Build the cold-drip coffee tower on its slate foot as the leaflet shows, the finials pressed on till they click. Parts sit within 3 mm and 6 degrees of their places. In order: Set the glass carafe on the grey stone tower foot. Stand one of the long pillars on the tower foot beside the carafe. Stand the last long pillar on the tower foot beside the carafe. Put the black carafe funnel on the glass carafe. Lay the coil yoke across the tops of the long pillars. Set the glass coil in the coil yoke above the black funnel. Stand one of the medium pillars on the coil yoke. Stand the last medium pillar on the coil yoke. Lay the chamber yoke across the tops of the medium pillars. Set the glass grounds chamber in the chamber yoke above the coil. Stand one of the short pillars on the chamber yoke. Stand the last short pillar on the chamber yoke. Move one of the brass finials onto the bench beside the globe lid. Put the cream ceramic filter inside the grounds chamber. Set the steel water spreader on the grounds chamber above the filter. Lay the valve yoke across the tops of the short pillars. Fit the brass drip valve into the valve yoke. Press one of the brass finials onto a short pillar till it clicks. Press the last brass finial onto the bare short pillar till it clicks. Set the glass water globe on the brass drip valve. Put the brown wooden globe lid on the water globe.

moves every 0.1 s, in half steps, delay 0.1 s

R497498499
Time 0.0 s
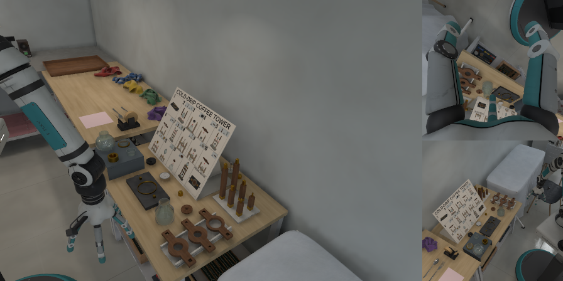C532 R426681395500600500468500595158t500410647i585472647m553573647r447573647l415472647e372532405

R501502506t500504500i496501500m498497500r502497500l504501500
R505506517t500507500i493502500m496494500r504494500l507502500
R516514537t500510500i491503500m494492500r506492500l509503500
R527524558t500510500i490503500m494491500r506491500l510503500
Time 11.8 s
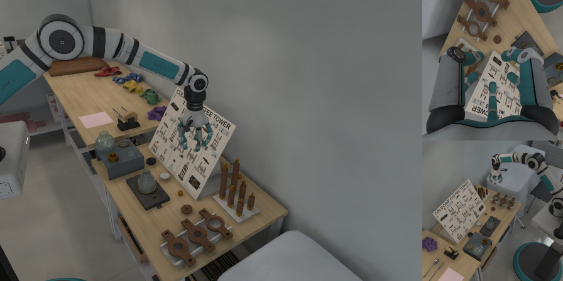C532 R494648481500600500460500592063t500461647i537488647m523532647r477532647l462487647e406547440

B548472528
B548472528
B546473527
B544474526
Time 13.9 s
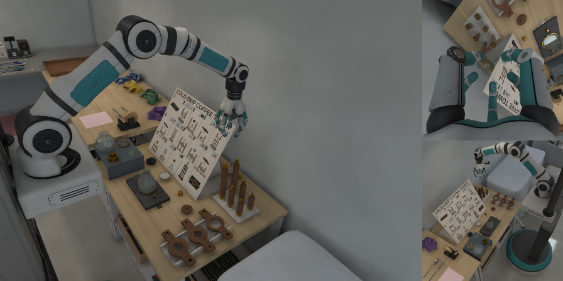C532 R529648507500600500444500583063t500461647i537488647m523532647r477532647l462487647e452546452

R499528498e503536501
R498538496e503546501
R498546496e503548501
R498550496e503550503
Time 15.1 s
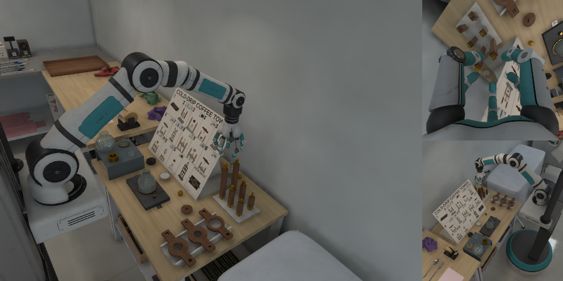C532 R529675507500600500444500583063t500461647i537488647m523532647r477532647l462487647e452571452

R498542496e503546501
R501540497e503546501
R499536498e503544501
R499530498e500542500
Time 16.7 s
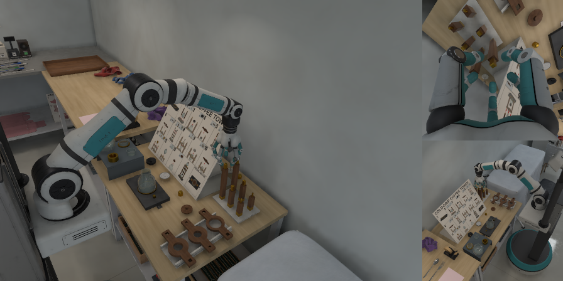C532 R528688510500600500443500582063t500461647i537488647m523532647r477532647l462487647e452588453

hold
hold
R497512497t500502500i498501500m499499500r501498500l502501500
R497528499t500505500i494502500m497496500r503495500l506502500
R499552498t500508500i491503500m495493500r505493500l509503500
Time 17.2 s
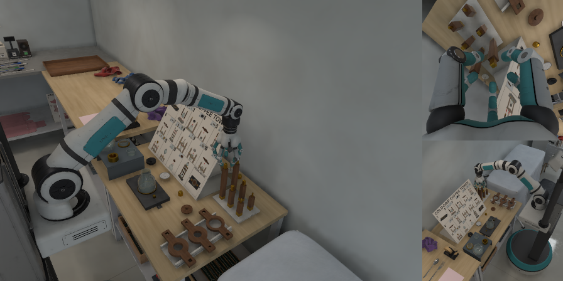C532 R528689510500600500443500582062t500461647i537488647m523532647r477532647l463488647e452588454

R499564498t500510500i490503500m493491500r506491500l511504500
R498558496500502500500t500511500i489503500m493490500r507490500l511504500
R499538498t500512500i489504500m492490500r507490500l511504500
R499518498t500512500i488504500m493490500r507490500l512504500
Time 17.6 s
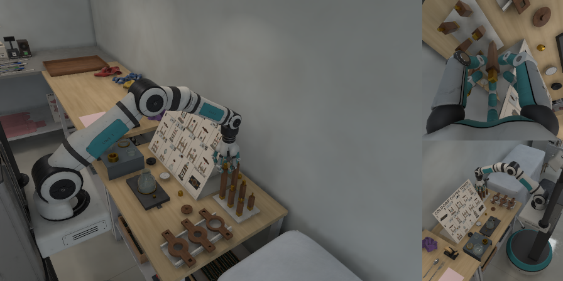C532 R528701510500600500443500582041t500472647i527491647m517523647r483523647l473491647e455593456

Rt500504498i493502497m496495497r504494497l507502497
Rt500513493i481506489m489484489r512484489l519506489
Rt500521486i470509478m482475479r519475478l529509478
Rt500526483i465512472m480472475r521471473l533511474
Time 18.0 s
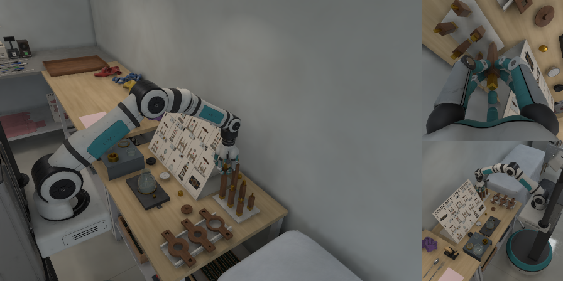C532 R528704510500600500443500582022t500481646i518494646m511515645r489515646l484495645e455594456

Rt500526483i466511473m483473478r518472476
Rt500521487i472509480m489479485r510478485l526508482
Rt500518489i475507484m492481488r507480488l523506485
Rm492480487r507479487
Ri475507483
hold
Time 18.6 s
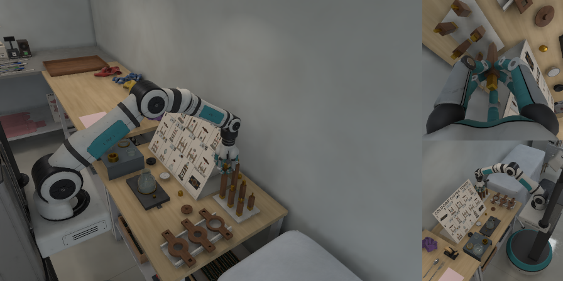C532 R528704510500600500443500582017t500482645i516495646m507514644r493514644l485495645e455594456

Rt500519489m493480488r506478487
hold
Rm494479488r505478487l524506484
hold
R498496496
R498486496t500520487i474508482m495479487r504478487
R498472496
R497454497t500521487m496479488
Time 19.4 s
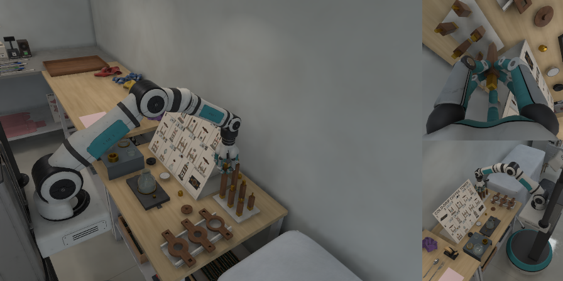C532 R528702510500600500443500582017t500482646i516495646m507513644r493513644l485495645e455594456

R485444495
R455446491t500523485i471509478m495476485r505475484l528508480
R424454485t500526482i468510475m493474482r507473481l531509476
R404462480t500528480i465511471m491471479r509470478l533510473
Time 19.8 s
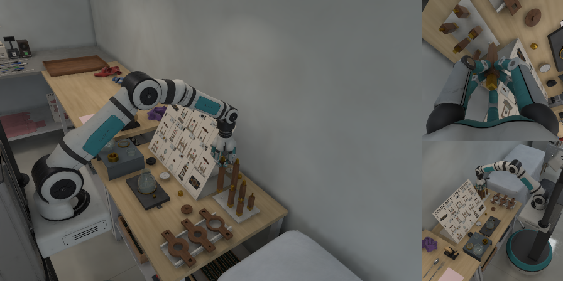C532 R522692509500600500443500582016t500482646i516495646m507513644r493513644l485495645e450586453

R400468479
R398472480501498502500t500527482r508470479
R397472483t500527481m492471480
R397472487
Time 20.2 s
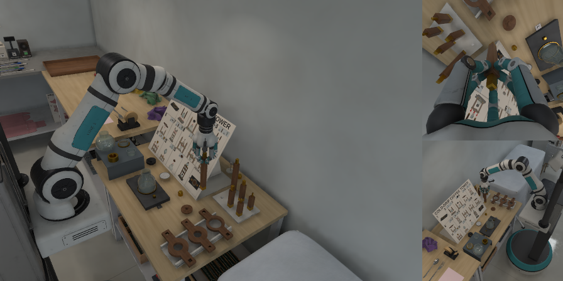C532 R500686505500600500443500582016t500482646i516495645m507513644r493513644l485495645e437571448

R397472492
R397470498m493471480r506470479
R399470508
R400470516500498500500
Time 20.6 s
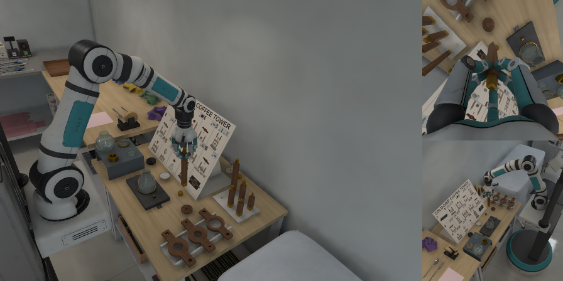C532 R478680504500600500443500582016t500482645i516495645m507513644r493513644l485495645e423562441

R402470524m495471481r505470480
R403468533i465511470l534510472
R407470542
R413470550
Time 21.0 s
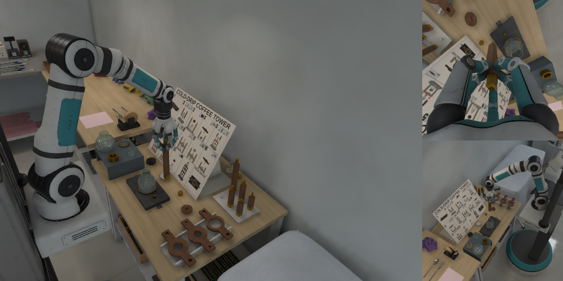C532 R457674510501600500442501581016t500482645i516495645m507513644r493513644l485495645e412557437

R415472556499498503500m496471481r504470480
R417478559
R418490563
R422510561t500528480m497471482r503470481l534511472
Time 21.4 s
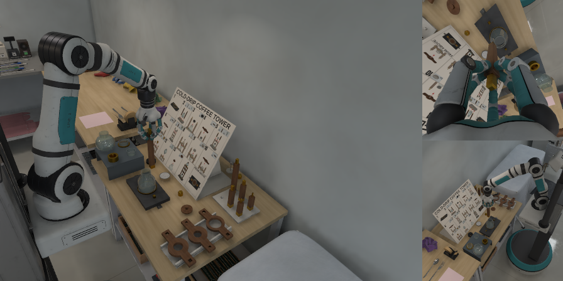C532 R438669523501600499441501581016t500482645i516495645m507513644r493513644l485495645e406557439

R427532557
R441560545
R457580531503500501500m498471482r501469481
R475586517
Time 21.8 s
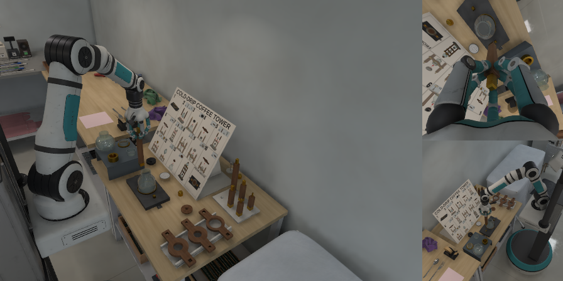C532 R424679534500600499441501581016t500482645i516495645m508513644r493513644l485495645e404561449

R487580505
R496558500
R498534496i464511469m499471482r500469481
R501512497
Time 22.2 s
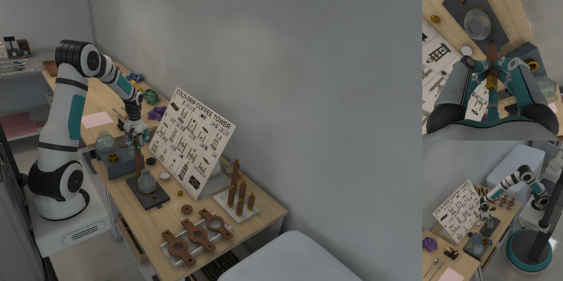C532 R421694536500600500441500581016t500482645i516495645m508513644r492513644l485495645e405566459

R500502496m500471483r500469482
hold
hold
R500502500500502500500
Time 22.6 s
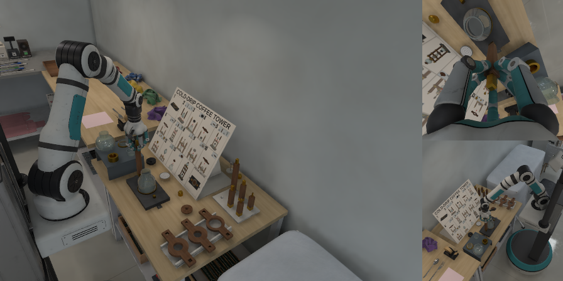C532 R421695536500600500441500581016t500482645i516495645m508513644r492513645l485495645e405567460

R500508500497504499500
R500512500497504499500
R498512501
R499514498
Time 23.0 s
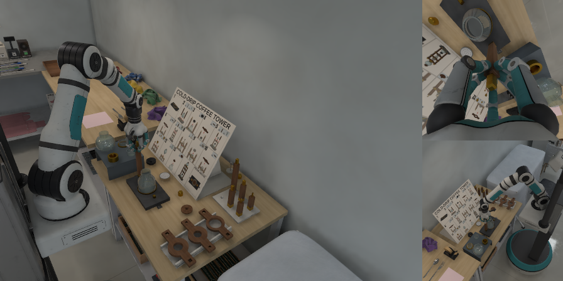C532 R422698537500600499443501582016t500482645i516495645m508513644r492513645l485495645e405568461

R498516496
R500516496
R499512498
R499506498
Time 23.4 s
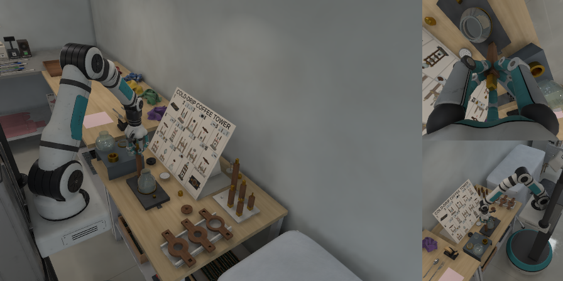C532 R422702537500600499443501582016t500482645i516495645m508513644r492513645l485495645e406570463

Rt500529479i464510469m501471484r500470483l534510472
hold
hold
R500500496t500516491i479506487m496487493r504485492l519505488
Rt500499500i499500500m499500500r500499500l501500500
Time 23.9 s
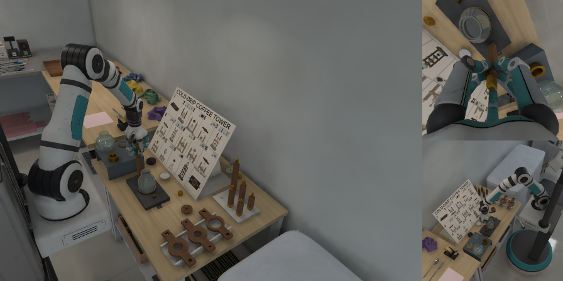C532 R421702537500600499443501582016t500482645i516495645m508513645r492513645l485495645e406570464

Ri501500500m501500500r499500500l499500500
R499496498m501500500r499500500
Rt500500499i500500499r499500499l500500499
Rt500500499i500500499m502500499r499500499l500500499
Rt500496499i504499499m504504499r496504499l496499499
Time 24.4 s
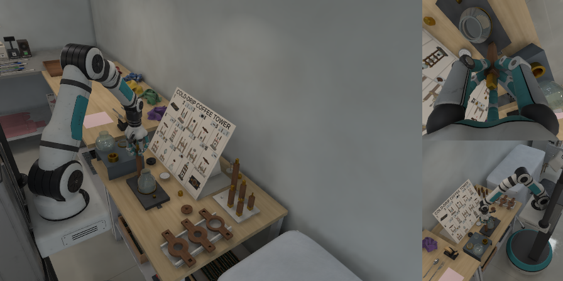C532 R421702537500600499443501582021t500479646i519494646m508515645r492515645l482494646e406570464

Rt500491500i510497500m509509501r491509501l490497500
R501484497t500486500i513496500m511512501r489512501l486496501
R501468497t500490501i511496501m509510502r491510502
R498440496t500495501m505506501r495506501
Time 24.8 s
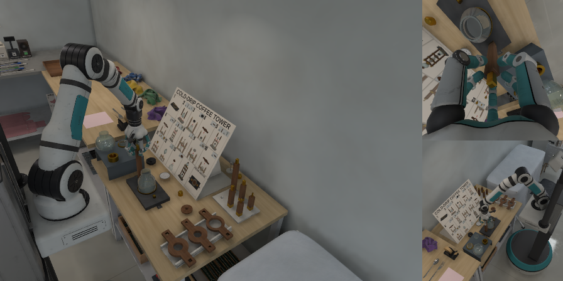C532 R422700537500600499443501582044t500468646i528491646m517523645r483524645l472491646e406570463

R504422494l497499501
R535430485
R572454476
R596478470
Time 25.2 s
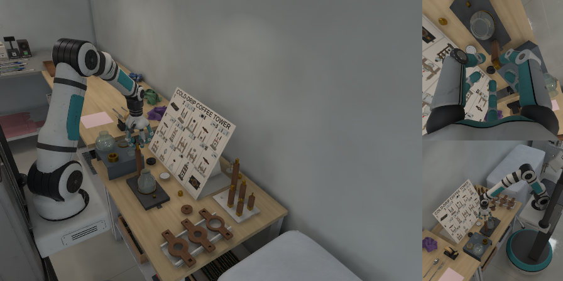C532 R427687535501600499443501582052t500466647i532489646m520527646r480527646l468490647e405565456

R605492466
R606498464
R606498464
R606498464
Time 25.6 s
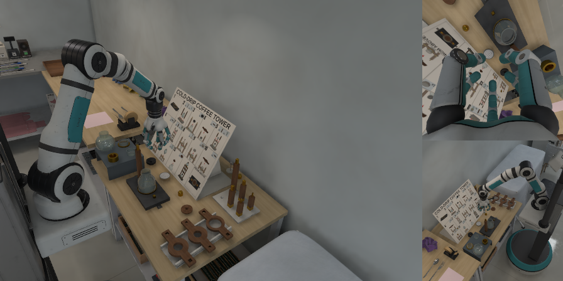C532 R449685529500600499443501582052t500466647i532489646m520527646r480527646l468490647e413564453

R606498464
R607498465
R606498464
R606498464502498499500
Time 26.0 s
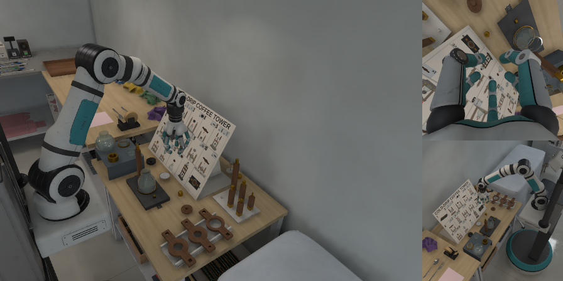C532 R472685522500600499443501582052t500466647i532489646m520527646r480527646l468490647e422567452

R606498464
R606498464
R607498465
R606498468
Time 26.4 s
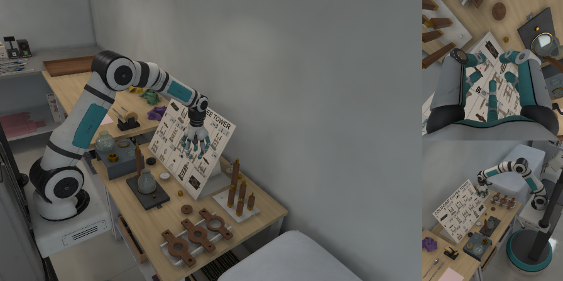C532 R495685515499600500442500582052t500466647i532489646m520527646r480527646l468490647e433571451

R606498468
R608498474
R609500480
R609500495
